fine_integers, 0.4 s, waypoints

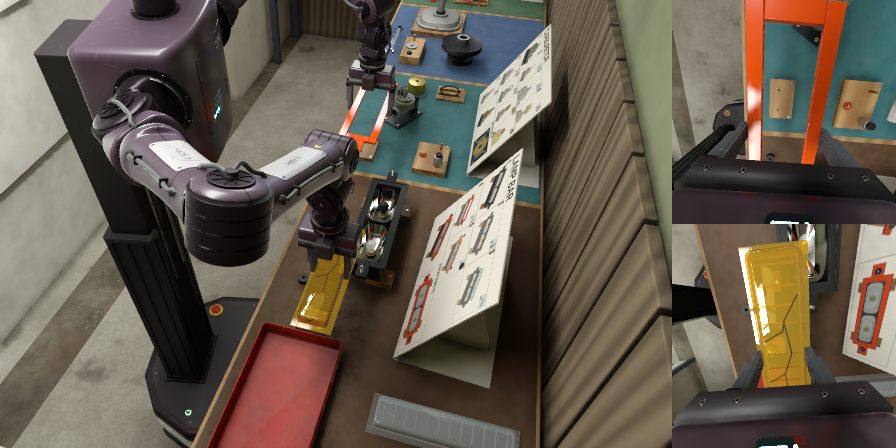R 360 -195 146, 0 0 -100, 98 -21 0, 58. L 423 355 158, 0 0 -100, 98 -21 0, 97. Base. Camera 416 -850 950, -5 69 -72, 100 7 0
35984,-19486,14620,-24424,-19726,-53,5751,42319,35548,15757,-24459,-19695,54,9725,0,0,0

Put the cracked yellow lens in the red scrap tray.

29810,-32388,12607,-24455,-19715,37,5161,42286,35516,15815,-24450,-19702,18,8857,-5,0,1
